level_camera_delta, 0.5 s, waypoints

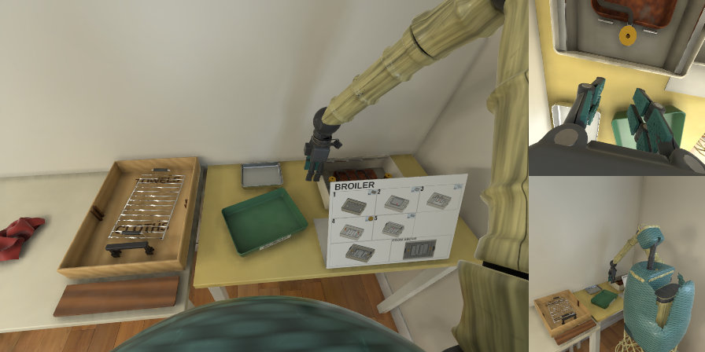R 185 640 619, -5 100 0, -2 0 -100, 49. Base. Head -4 47. Camera 763, 0 73 68, 100 0 0

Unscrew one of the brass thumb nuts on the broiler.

R589503510499549493497 E500501
